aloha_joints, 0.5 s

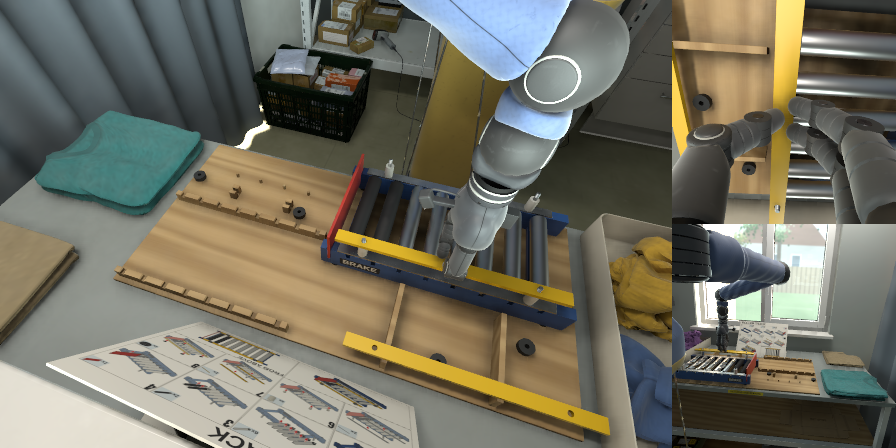R joints 93 27 -111 97 -71 0 -16, 764 -102 137, -1 0 -100, -100 8 1, 2, tips 0 -11 176, 15 13 178, -15 13 178. Torso joints 825. Base. Camera 1105 -225 653, -57 -14 -81, -24 97 0
[1.617, 0.475, -1.931, 1.699, -1.236, -0.003, -0.278, 0.01, 0.000, -0.011, 0.176, 0.015, 0.013, 0.178, -0.015, 0.013, 0.178, 0.825, 0.000, 0.000, 0.000]

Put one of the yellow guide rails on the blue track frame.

[1.613, 0.477, -1.931, 1.702, -1.233, -0.007, -0.279, 0.00, 0.000, 0.008, 0.166, 0.015, -0.003, 0.171, -0.015, -0.003, 0.171, 0.825, 0.000, 0.000, 0.000]
